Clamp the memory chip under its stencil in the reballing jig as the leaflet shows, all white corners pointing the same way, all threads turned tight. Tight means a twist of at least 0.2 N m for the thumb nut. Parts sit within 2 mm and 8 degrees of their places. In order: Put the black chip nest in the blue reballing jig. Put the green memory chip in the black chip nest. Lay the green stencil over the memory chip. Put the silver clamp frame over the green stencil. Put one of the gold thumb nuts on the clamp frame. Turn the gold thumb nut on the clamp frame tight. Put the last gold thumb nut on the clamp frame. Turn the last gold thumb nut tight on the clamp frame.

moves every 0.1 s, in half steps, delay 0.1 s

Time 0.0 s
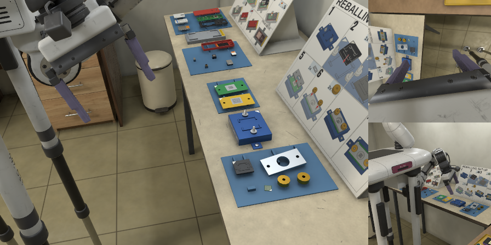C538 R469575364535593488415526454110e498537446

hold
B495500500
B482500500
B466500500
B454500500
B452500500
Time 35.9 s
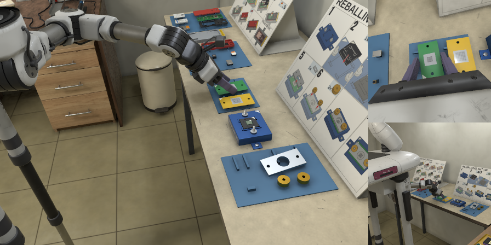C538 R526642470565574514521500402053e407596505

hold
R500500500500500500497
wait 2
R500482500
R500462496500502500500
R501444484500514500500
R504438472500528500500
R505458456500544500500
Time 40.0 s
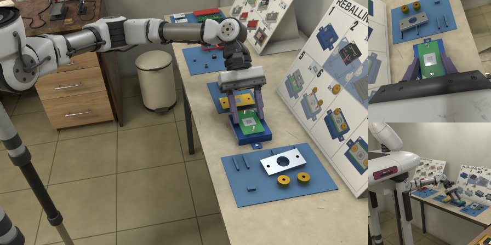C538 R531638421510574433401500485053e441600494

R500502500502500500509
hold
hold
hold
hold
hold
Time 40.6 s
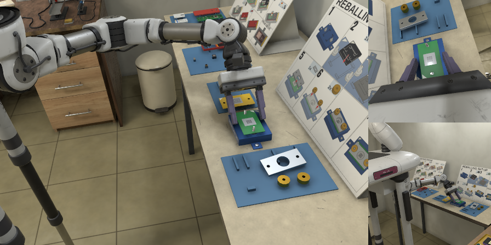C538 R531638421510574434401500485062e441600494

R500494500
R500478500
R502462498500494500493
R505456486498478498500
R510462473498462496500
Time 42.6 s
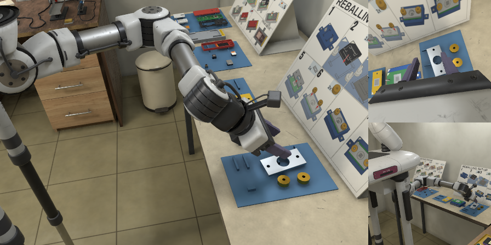C538 R544632389568570524518515403055e474587465

R504534492502486500500
R500522500
hold
hold
R502502500
R506510502498500500500
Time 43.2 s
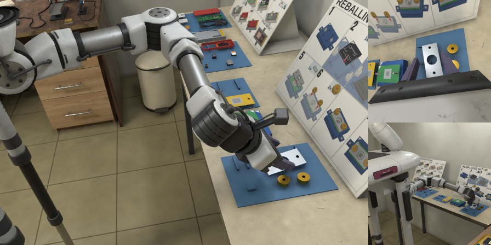C538 R545637388565569531528516405055e480585456

R508516504496500500500
R506520504
R504520500498500498500
hold
R500504500
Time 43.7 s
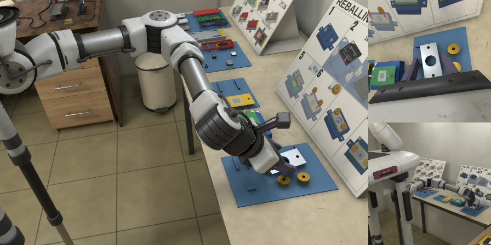C538 R546641388565570530528514405055e479588457

hold
R500500500500502500483
hold
hold
hold
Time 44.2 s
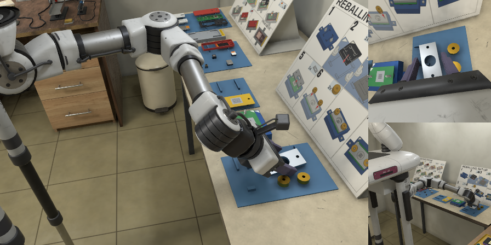C538 R547642388566569529528514405044e479588457

hold
hold
R500500500500498500493
R500500500500498500504
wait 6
R500484500
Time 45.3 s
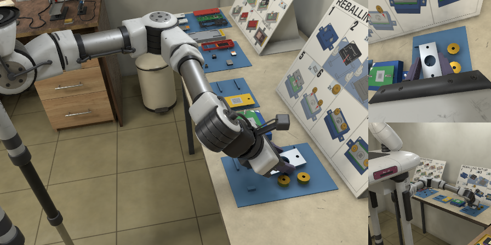C538 R547642388566569530528514405043e479588457

R498464502500502502500
R496442506500510500500
R493432514498522500500
R489452525496536500500
R486482533496548500500
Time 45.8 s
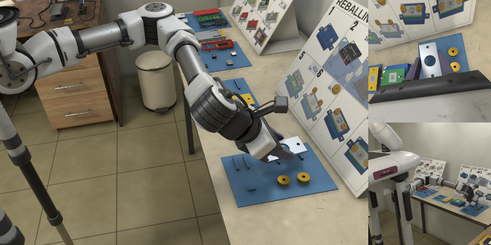C538 R545629390568570521517513402043e474581467

R484498535496554500500
R482500535494556502500
R482500535494556504500
R482500535496556504500
R484500535496556504500
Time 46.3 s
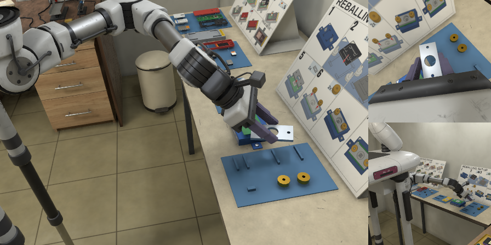C538 R541628399568572487472509404043e456581486

R484500535496556504500
R484500535496556504500
R484500537496554504500
R486500537498554504500
R484500535498554504500
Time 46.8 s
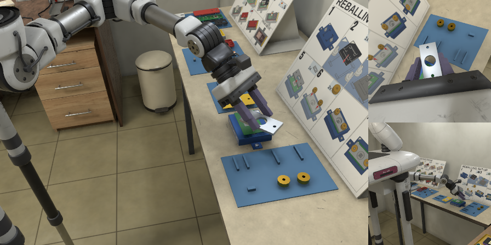C538 R537628410547573451425505434043e438579497

R482500535498556504500
R482500533498556504500
R486502529500550504500
R487508525502542504500
R493516514502526504500
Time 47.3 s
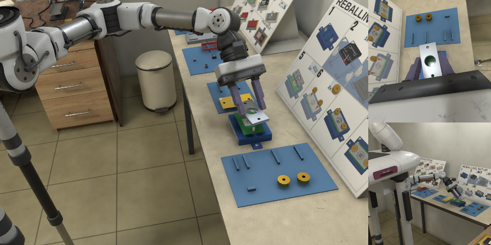C538 R533628418519574435404501474043e439590496

R496524504500510502500
R500520502
hold
R500500500
hold
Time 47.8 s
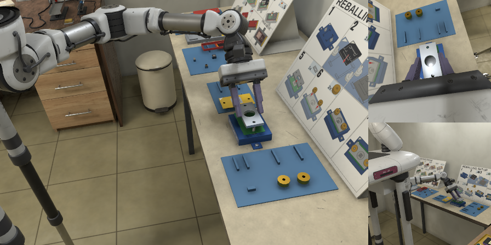C538 R532632420510574434401500485043e442593495

hold
R500500500
R500502498
R500504498500502500500
R500506498
R500508500
R500508500
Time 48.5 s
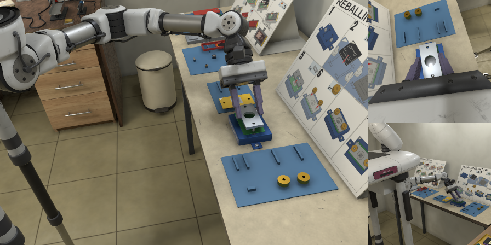C538 R532633420509574434401500486043e442593495

R500508500
R500510500
R500510500
R500510500
R500510500
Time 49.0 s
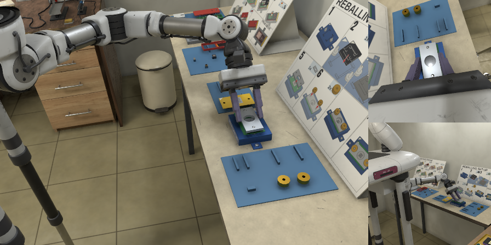C538 R532636420509574434401500486043e442594495

hold
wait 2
R500502500500500500510
R500502500502500500509
hold
R500502500500500500500
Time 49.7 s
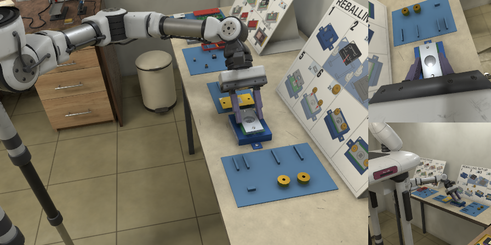C538 R532637420509574434401500486053e442595495

R500498500
R500486500
R500468496502498500500
R505454478510484501500
R511450453520470507488
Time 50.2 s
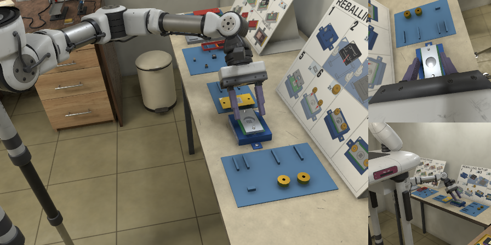C538 R532632419511575435401500483052e442593495

R517470425533454512500
R522494404539440518500
R524504394542434526500
R526506394540432530500
R526504396536430534500
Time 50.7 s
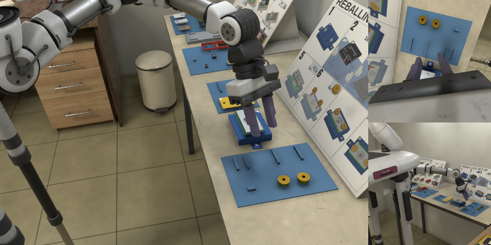C538 R538628393519596477426499433040e465557473

R526506398530432536500
R519522417522446531500
R510540441513462523500
R506546472507480512500
R503540490502494504500
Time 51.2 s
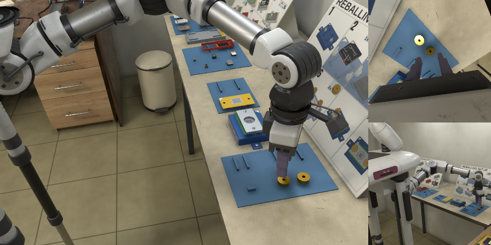C538 R542633374500600500461500408040e481556443

R500524500
hold
R500502500
hold
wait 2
R500508500
